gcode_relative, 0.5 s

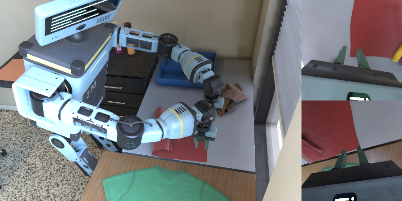R 593 -72 74, -1 0 -100, 100 -4 -1, 32. L 604 120 64, -2 0 -100, -100 5 2, 32. Base. Camera 670 -860 1038, -26 71 -66, 96 27 -8

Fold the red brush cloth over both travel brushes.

T1 G91 G1 X2.6 Y0.1 Z-0.1 A-0.1 B-0.1 C0.0 S32.2
T2 G91 G1 X2.3 Y0.0 Z0.1 A0.1 B-0.1 C-0.2 S32.4
